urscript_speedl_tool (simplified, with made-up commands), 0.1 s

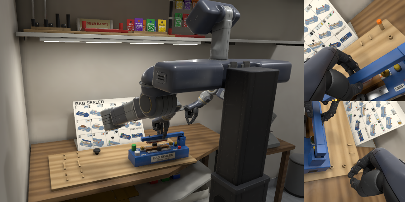R 241 477 1392, 0 100 0, -97 0 25, 0, tips 12 45 122, 21 56 126, 6 44 68, -10 42 60, -21 40 54. L 72 513 1263, 0 100 0, 44 0 -90, 16, tips 15 -30 124, 24 -61 125, 7 -62 125, -10 -42 56, -22 -42 51. Base. Camera 657, 1 25 97, 100 -3 0

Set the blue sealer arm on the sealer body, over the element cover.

right: speedl(in_tool([0.000, 0.000, 0.000, 0.00, 0.00, 0.00]), a=5)
right: rq_move(254)
right: set_thumb([0.025, 0.106, -0.048])
right: set_index([0.012, -0.107, -0.058])
right: set_middle([0.000, -0.005, -0.010])
right: set_ring([0.000, 0.000, -0.016])
right: set_little([0.000, 0.000, 0.000])
left: speedl(in_tool([0.000, 0.000, 0.000, 0.00, 0.00, 0.00]), a=5)
left: rq_move(251)
left: set_thumb([0.000, 0.000, 0.000])
left: set_index([0.000, 0.000, 0.000])
left: set_middle([0.000, 0.000, 0.000])
left: set_ring([0.000, 0.000, 0.000])
left: set_little([0.000, 0.000, 0.000])
set_base([0.000, 0.000, 0.00])
